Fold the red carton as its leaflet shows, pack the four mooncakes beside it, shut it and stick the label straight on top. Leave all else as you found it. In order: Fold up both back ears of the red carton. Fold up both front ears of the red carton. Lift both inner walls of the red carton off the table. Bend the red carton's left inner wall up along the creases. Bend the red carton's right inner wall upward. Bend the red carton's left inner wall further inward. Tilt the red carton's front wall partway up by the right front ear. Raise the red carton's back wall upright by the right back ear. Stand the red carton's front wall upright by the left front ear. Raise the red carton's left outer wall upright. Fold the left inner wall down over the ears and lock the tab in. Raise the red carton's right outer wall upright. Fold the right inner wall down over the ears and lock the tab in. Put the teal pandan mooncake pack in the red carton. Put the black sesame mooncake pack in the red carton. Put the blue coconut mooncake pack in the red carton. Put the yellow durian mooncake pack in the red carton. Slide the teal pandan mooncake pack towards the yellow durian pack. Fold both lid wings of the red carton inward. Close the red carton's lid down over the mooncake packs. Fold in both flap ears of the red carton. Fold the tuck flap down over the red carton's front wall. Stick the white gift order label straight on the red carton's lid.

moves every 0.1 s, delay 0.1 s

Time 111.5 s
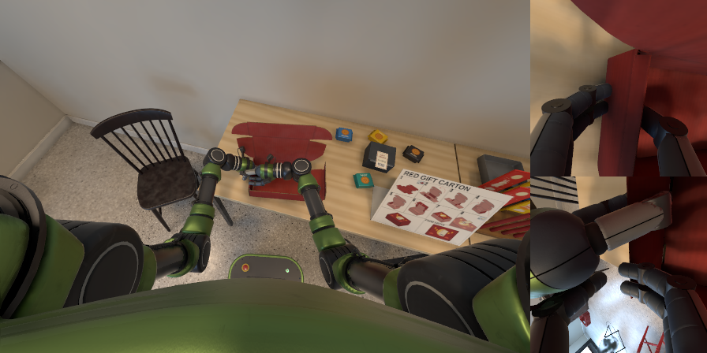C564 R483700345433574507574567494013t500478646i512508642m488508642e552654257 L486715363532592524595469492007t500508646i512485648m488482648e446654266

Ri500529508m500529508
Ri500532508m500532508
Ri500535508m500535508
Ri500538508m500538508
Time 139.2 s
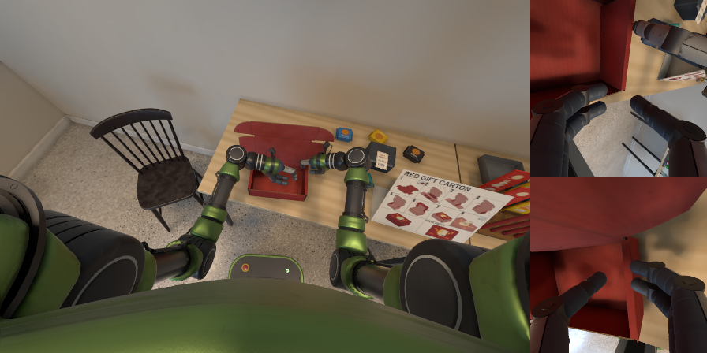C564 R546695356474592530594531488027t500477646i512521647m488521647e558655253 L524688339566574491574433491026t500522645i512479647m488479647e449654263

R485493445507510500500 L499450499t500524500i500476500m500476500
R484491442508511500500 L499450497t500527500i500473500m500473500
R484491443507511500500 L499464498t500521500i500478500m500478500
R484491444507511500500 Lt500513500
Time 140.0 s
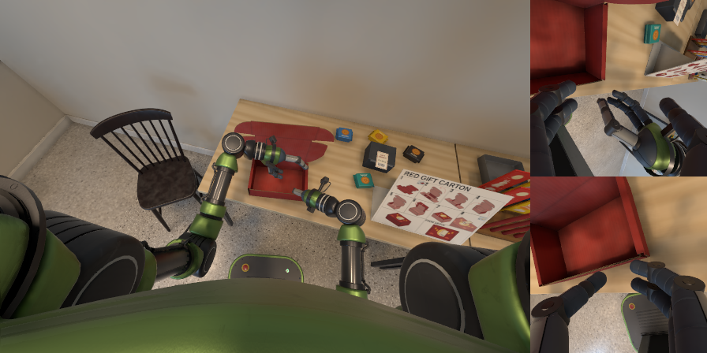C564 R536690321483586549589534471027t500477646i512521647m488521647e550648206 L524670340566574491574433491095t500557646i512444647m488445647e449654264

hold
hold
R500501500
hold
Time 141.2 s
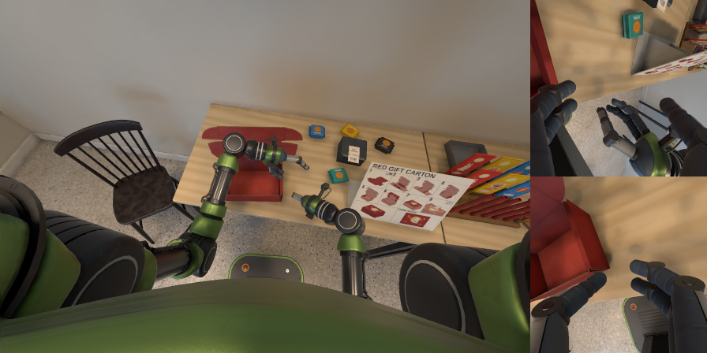C564 R536690318484585550589535469027t500477646i512521647m488521647e548645199 L525670339566574491574433491095t500557646i512444647m488444647e446654263

B510462465
B505478479
hold
hold
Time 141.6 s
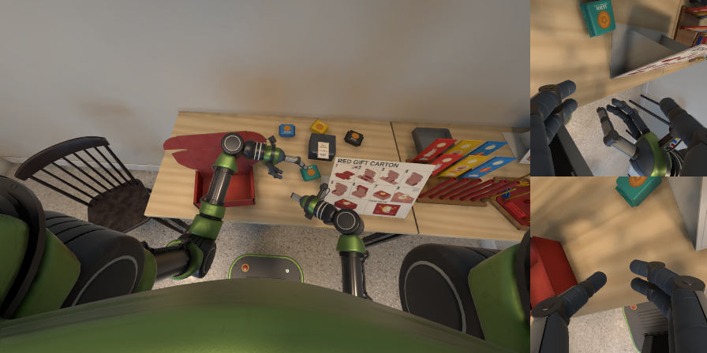C564 R533690318484585550589535470027t500478646i512521647m488521647e547645199 L522670339566575491574434491095t500557646i512444647m488444647e445654264

hold
hold
hold
hold
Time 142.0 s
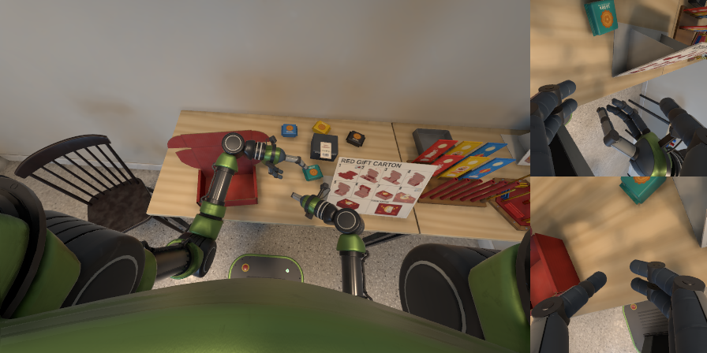C564 R536690319485585550589534469027t500478646i512521647m488521647e552645200 L525670340567574491573433491095t500557646i512444647m488444647e451654265

hold
hold
hold
hold
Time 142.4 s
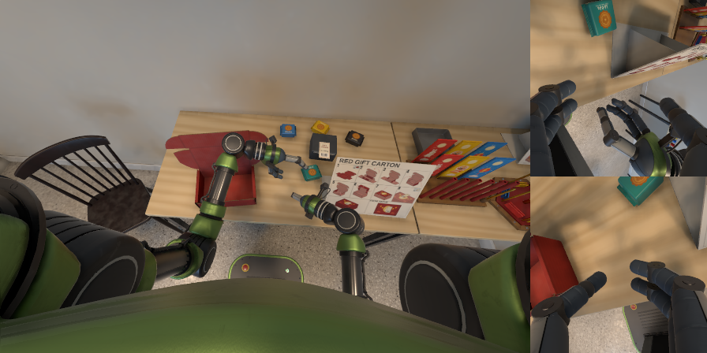C564 R535690319484585550589535470027t500478646i512521647m488521647e550645200 L524670340566574491574433491095t500557646i512444647m488444647e449654265

hold
hold
L511509507501497507500
L522519514501493514500
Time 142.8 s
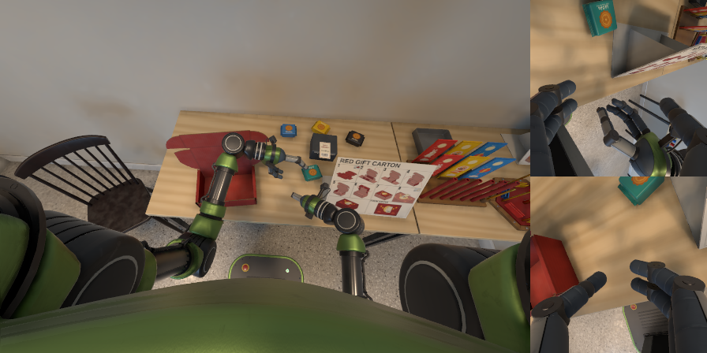C564 R535690319484585550589534470027t500478646i512521647m488521647e550645200 L524670340566574491574433491095t500557646i512444647m488444647e449654265

L530526520502491519500
L532528521502490520500
L532528522502490521500
L532528522502490521500
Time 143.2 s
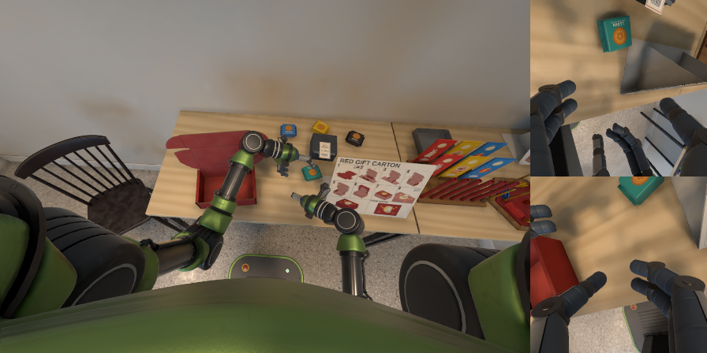C564 R535690319484585550589534469027t500478646i512521647m488521647e550645200 L533679347549587498587451498095t500557646i512444647m488444647e454653270

L532527522502490521500
L532528522502490520500
L532528521502490520500
L532529522503490520500
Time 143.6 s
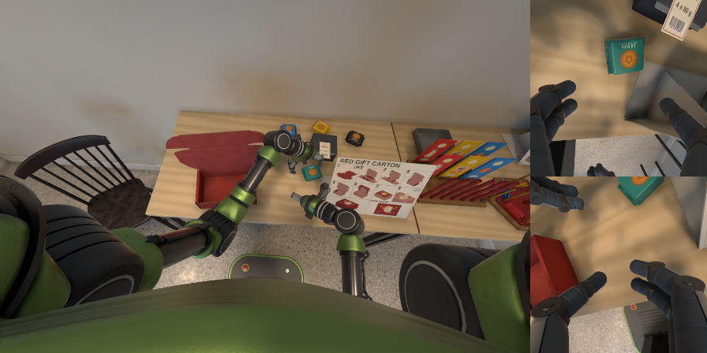C564 R535690319484585550589534469027t500478646i512521647m488521647e550645199 L544690355526596504596474508095t500557646i512444647m488444647e463649278

L532528522503490521500
L530527521503490520500
L521518514502493514500
hold
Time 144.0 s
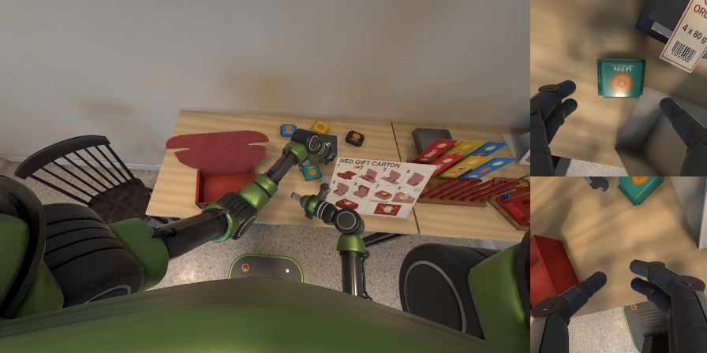C564 R535690319484585550589534469027t500478646i512521647m488521647e550645199 L554700363501600508598497519095t500557646i512444647m488444647e478640288

L502501500
hold
hold
hold
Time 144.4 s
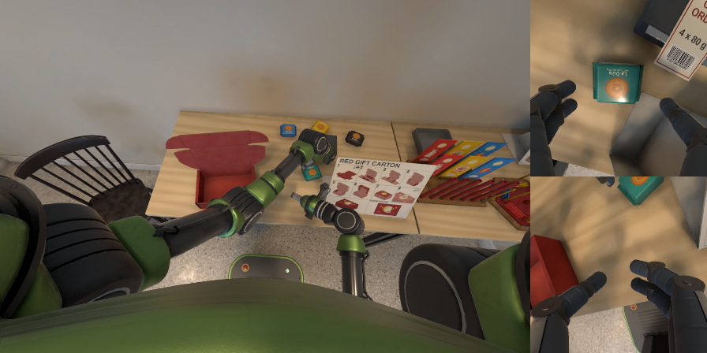C564 R535690319484585550589534470027t500478646i512521647m488521647e550645199 L556701363498600509598500521095t500557646i512444647m488444647e482637291

hold
L499511500500499500500
L498523500500497500500
L497530500
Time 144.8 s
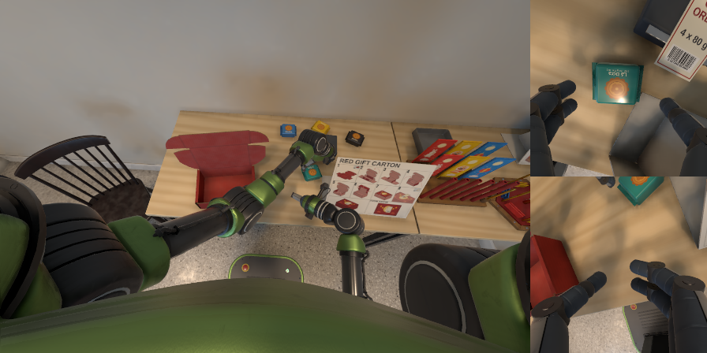C564 R535690319484585550589535470027t500478646i512521647m488521647e550645199 L555703364498600509598500521095t500557645i512444647m488444647e482637291

L498530500
L499527500
L499524499
L499516499
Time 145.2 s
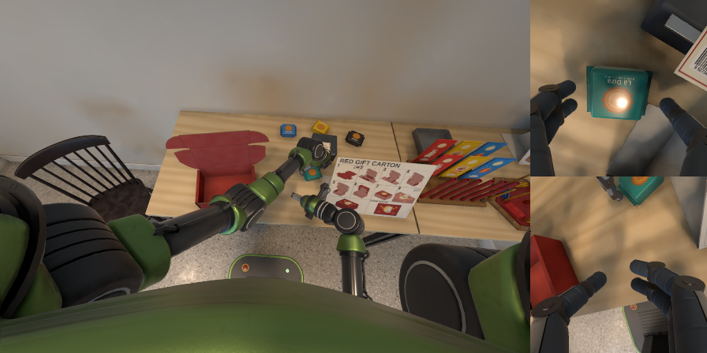C564 R535690319484585550589534470027t500478646i512521647m488521647e550645199 L555713364497600508597501523095t500557645i512444647m488444647e483635293

L499508499
hold
hold
hold
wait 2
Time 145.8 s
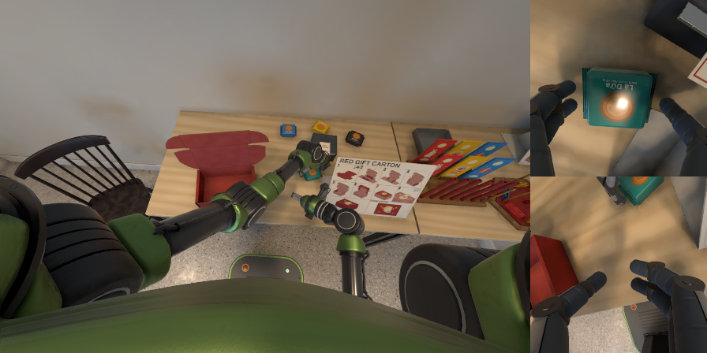C564 R535690319484585550589535470027t500478646i512521647m488521647e550645199 L555717364498600509597500523095t500557645i512444647m488444647e484634294

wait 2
Lt500495500i500504500m500504500
hold
Lt500495500
L499499500t500495500i500504500m500504500
Lt500495500i500504500m500504500
Lt500495500i500504500m500504500
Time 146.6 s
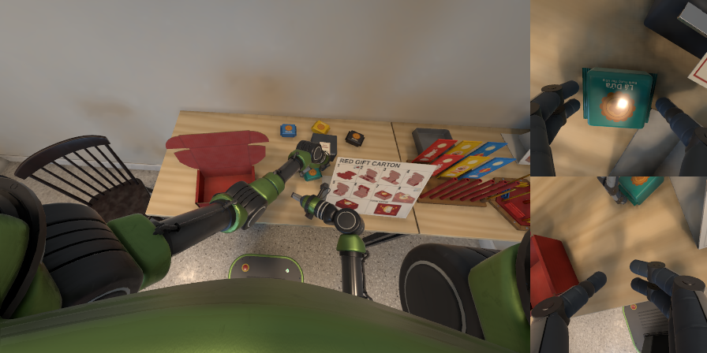C564 R535690319484585550589535470027t500478646i512521647m488521647e550645199 L555717364497600509597500523086t500551645i512448647m488448647e484634294

Lt500495500i500504500m500504500
Lt500495500i500504500m500504500
Lt500495500i500504500m500504500
Lt500495500i500505500m500504500
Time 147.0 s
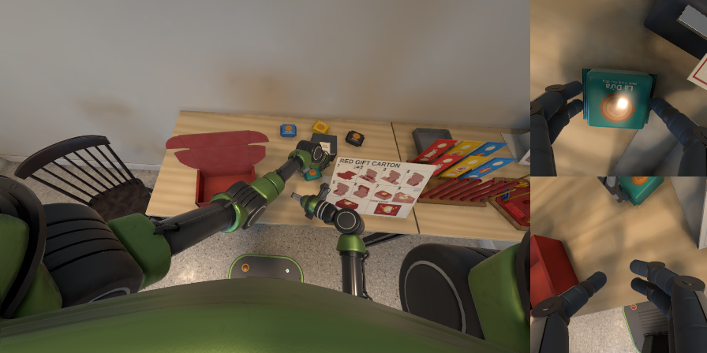C564 R535690319484585550589535470027t500478646i512521647m488521647e550645199 L555717364498600509597500523075t500545645i512453647m488453647e484634294

Lt500495500i500505500m500505500
Lt500495500i500505500m500505500
Lt500501500i500500499m500505500
Lt500497500i500502500m500501500
Lt500494499i500504499m500503499
Lt500491499i500505500m500503499
Li500505500m500505500
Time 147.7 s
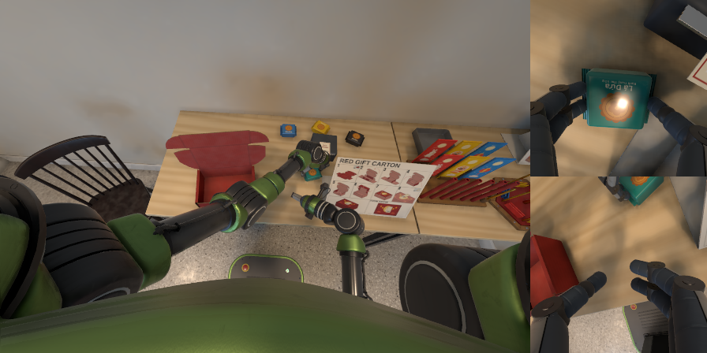C564 R535690319484585550589535470027t500478646i512521647m488521647e550645199 L555717364498600509597500523067t500541645i512457646m488457647e484634294

Li500506500m500506500
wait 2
L499492499
L499481499
L494471497
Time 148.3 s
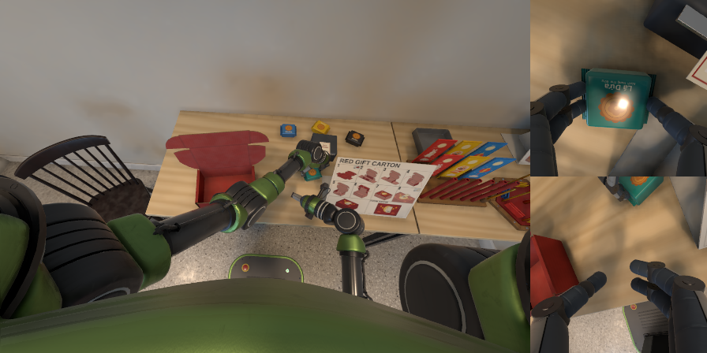C564 R535690318484585550589535470027t500478646i512521647m488521647e550645199 L555716364497600509597501523066t500540645i512457647m488457647e484634294

L487468493
L475471487
L463474482
L454478477
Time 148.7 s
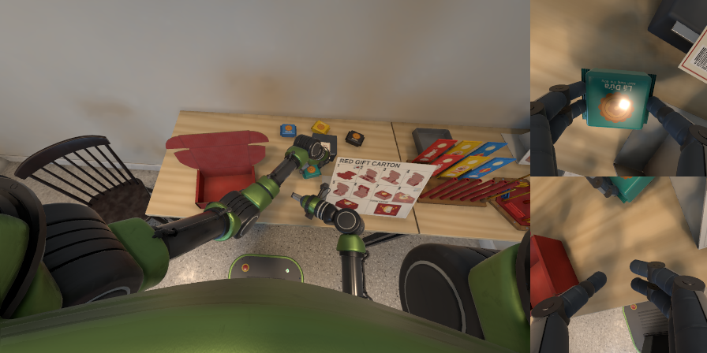C564 R535690318484585550589535470027t500478646i512521647m488521647e550645199 L550706362498600509597500523066t500540645i512457647m488457647e479639289

L449480475
L448481474
L447482475
L447482475
